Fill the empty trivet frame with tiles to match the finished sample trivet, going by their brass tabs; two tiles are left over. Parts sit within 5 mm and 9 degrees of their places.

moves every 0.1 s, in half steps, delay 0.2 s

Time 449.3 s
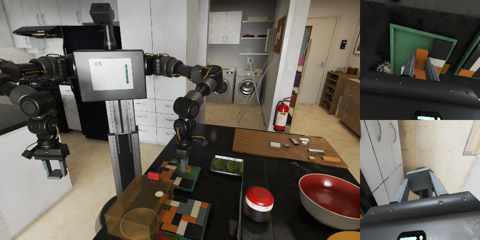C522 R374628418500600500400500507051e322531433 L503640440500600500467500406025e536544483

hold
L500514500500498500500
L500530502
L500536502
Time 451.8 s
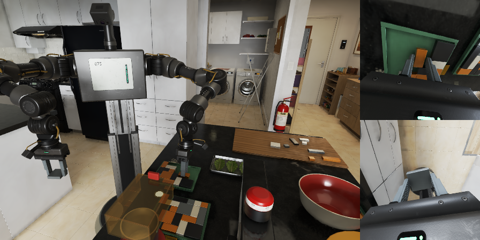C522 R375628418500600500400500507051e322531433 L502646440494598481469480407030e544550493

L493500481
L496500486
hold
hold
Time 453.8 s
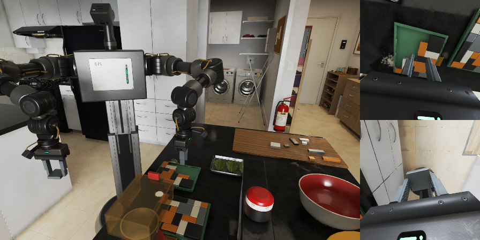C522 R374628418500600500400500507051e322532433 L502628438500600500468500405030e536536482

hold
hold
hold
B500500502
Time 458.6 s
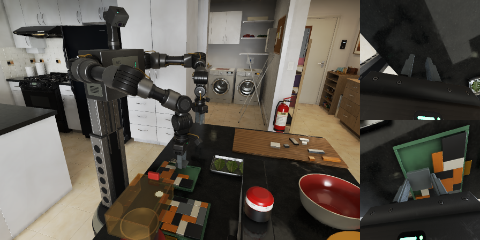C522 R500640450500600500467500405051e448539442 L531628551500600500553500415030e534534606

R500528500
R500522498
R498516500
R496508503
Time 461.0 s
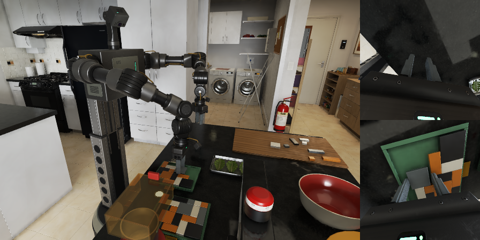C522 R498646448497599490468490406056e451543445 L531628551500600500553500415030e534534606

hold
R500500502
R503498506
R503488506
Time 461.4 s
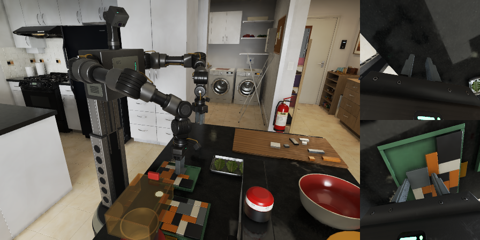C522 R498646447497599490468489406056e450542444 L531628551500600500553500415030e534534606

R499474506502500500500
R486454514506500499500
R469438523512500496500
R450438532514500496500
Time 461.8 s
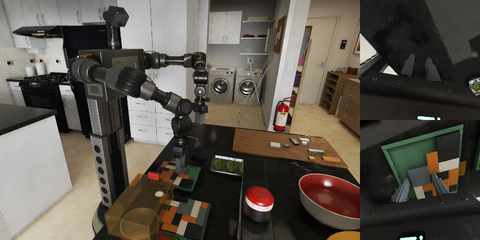C522 R498643448497599490468490406056e450541444 L531628551500600500553500415030e534534606

R437450538514500496500
R437466538510500498500
R444474533
R460482527
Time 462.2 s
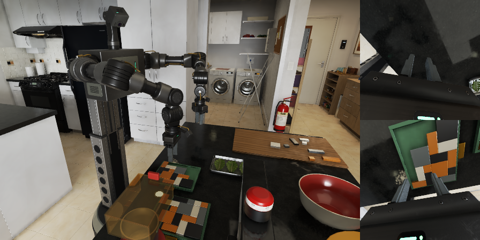C522 R488632455500600498468499405056e441533434 L531628551500600500553500415030e534534606

R473488518
R485496510
R492498503
hold
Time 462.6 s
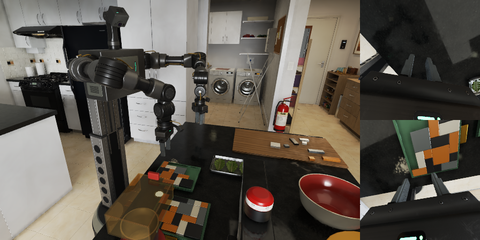C522 R480628460500600500468500405056e436530430 L531628551500600500553500415030e534534606

hold
hold
B497500503
B489500512
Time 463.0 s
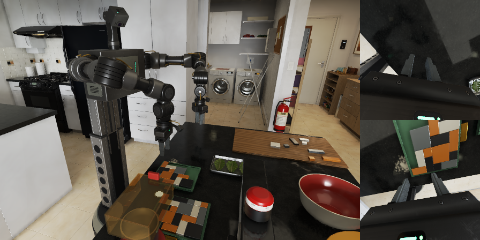C522 R480628460500600500468500405056e436530430 L531628551500600500553500415030e534534606

B478499525
L495496507 B466499539
R496494511 B455498550
L493496509 B446497560
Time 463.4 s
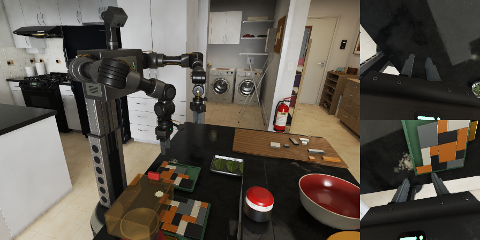C522 R481629466499600500473500404056e437530433 L527629560499600501557501418030e528534613

B439496569
L496498503 B436496571
B432496574
B433496573
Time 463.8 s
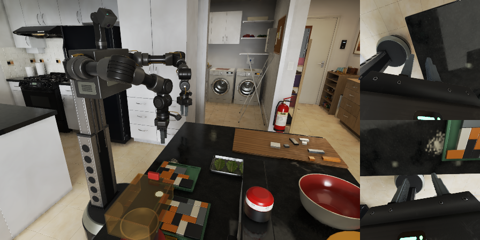C522 R476628495500600500491500400056e440530452 L505629596500600500571500430030e499534645

B435496573
B440496568
B448497559
B457498547
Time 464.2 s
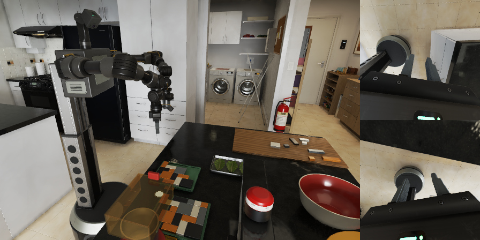C522 R464628525500600500512500401056e438530476 L470628630500600500585500447030e454534677

B467498536
L507502493 B478499524
R503502495 L505502495 B490499510
R503502495 B501499505
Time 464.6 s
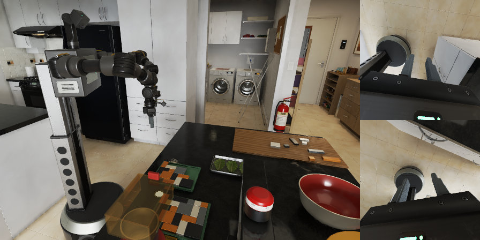C522 R453628542500600500526500403056e434530492 L445628647500600500591500459030e420534694

L508504497 B510499511
B519500522
R505502505 L503502504 B527500532
R503500508500500500500 L501502508 B534501541
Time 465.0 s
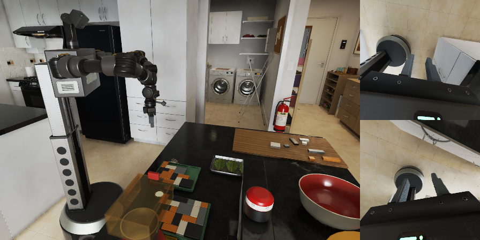C522 R457628545500600500529500404056e439530496 L446628650500600500592500461030e417534697

B541501548
R503502504 B548502555
L502502502 B554503561
R502502502 B559504568
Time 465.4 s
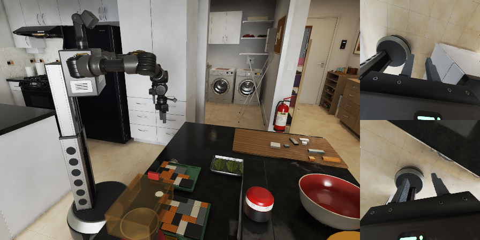C522 R477628566500600500540500408056e465530514 L453628669500600500596500473030e418534711

B563504570
B565504572
R499498504 L496500503 B569505576
B570505578
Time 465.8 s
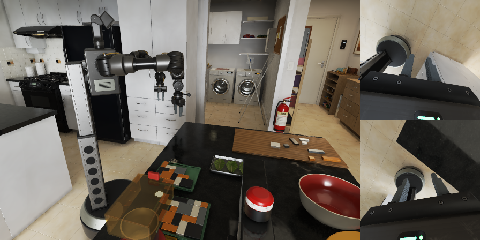C522 R501628597500600500555500417056e493530539 L459628694500600500600500490030e417534727

B571506578
B569506577
B568505574
B567505570
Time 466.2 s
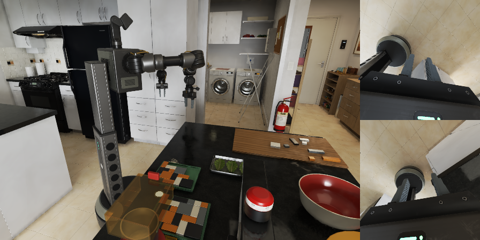C522 R522629644500600500573500432056e527530585 L460628728500600500599500513030e411534751

B563505567
B559504564
B554504556
R497498496 B548503551
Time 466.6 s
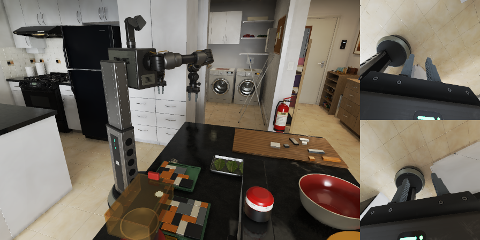C522 R533629695500600500587500450056e553530646 L452629763500600500593500536030e398534776

B542503545
L499498496 B535502536
B527502527
R501498494 B519501518
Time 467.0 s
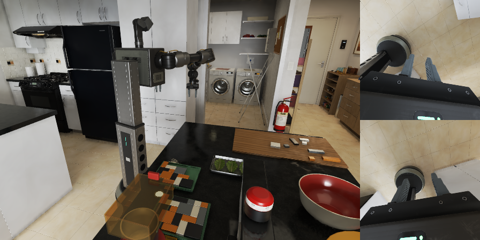C522 R533629727500600500593500463056e561530680 L444629783500600499588500548030e389534788

L501496496 B511501511
B505501504
L501496494 B503501499
B507501494
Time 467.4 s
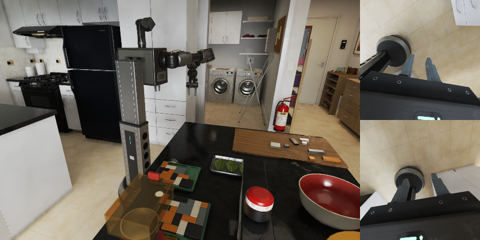C522 R533629735500600500594500466056e562530689 L443629788500600500586500551030e388534791

B512501488
B517501481
B521500474
R504502499 L504500501 B526500468
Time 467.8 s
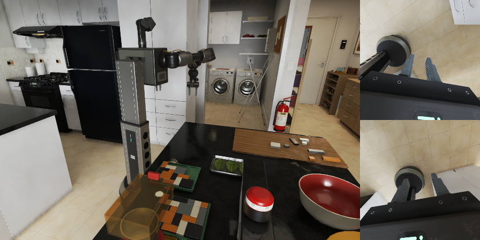C522 R537628735500600500593500464056e566530690 L448628791500600500587500549030e394534796

B530500462
B535499457
R502500500 L502502502 B539499451
B543498447
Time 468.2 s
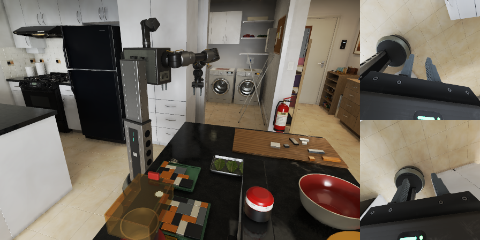C522 R549628735500600500590500457056e572530689 L464628797500600500590500543030e407534805

L504502501 B546498444
B550497439
B554496436
B557496433
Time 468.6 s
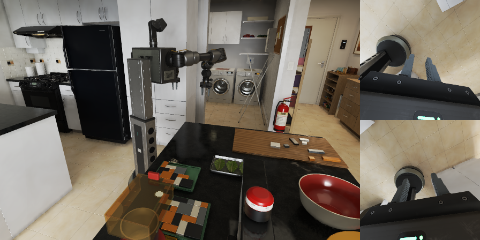C522 R573628732500600500582500443056e590530681 L499628807500600500596500528030e447534824

B560495433
B561495431
L502500498 B564494429
B566494429
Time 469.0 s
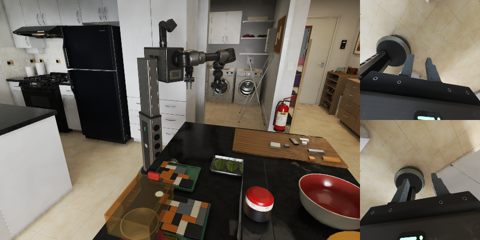C522 R597628723500600500572500430056e602530672 L536628809500600500599500511030e481534834

R501500496 B569494428
B570494428
R502502498 B571494427
B573494425
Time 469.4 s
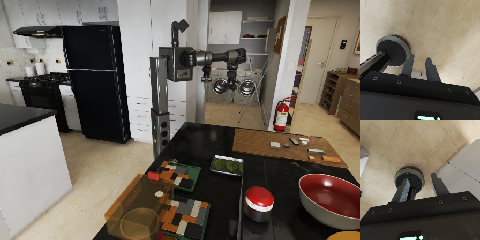C522 R628628704500600500553500415056e623530651 L591628802500600500599500487030e550534839

B573494425
B574494423
B573494424
B574494423
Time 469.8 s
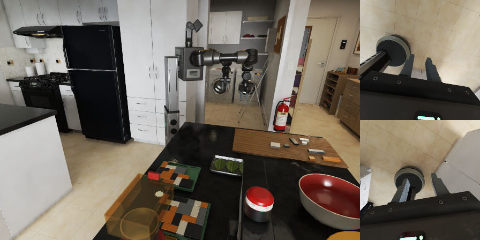C522 R651628684500600500535500406056e634530635 L634628788500600500594500467030e594534833

B573494424
B572494424
B571494426
B570494427
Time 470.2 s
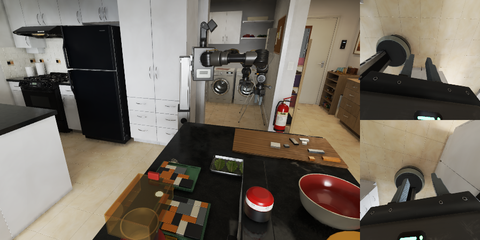C522 R673628651500600500509500400056e645530606 L684629756499600500583500444030e663534807

B569494429
B565495433
B564495436
B562495438
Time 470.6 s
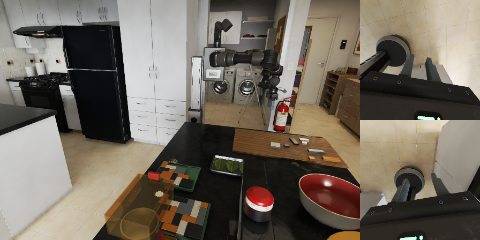C522 R685629620500600500487500401056e647530582 L718629720499600500569500427030e709534774

B559496441
B556496446
B553497449
R498498502 B549497453
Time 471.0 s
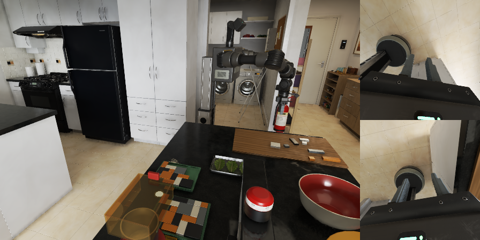C522 R689628591500600500468500405056e645530561 L741629682500600500553500415030e743534737

R498498502 L498498502 B545498456
B542498459
B539498465
B535499468
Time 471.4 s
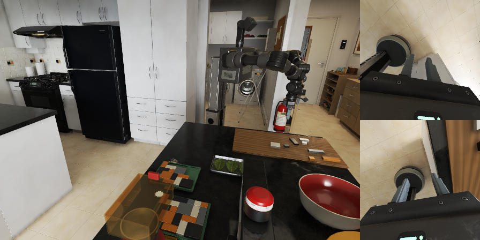C522 R689628571500600500456500410056e641530548 L752628655500600500542500409030e759534713

L498500502 B530499474
B526499477
R499496504 B522500481
B518500486
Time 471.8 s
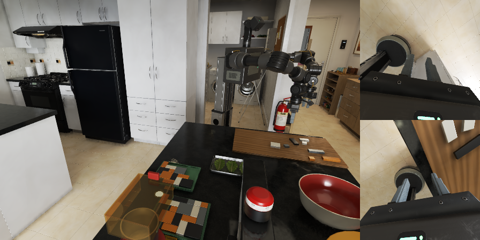C522 R687629554500600500447500415056e637530537 L759629631500600500532501405030e772534687

R503498504 L501498504 B513500490
B508500492
B504500495
R496498503 B502500491
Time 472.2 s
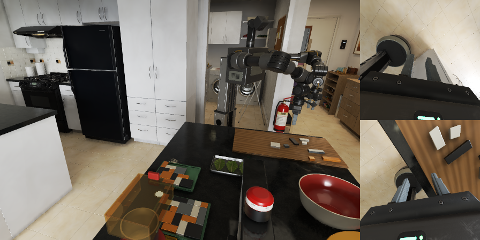C522 R687628547500600500443500418056e636530531 L761629621500600500528500404030e778535674

B504500480
L497500496 B508500465
R497504494 B513499452
L498502490 B516499443
